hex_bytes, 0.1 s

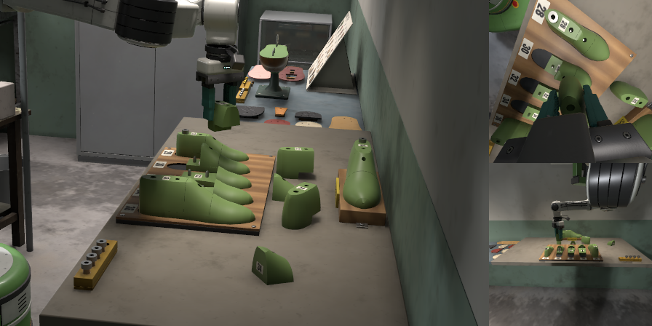R -36 423 1666, 0 100 0, 81 0 59, 43. Base. Camera 566, 2 31 95, 100 -5 0

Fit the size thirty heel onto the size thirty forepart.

88278481B81580E641A62800800800
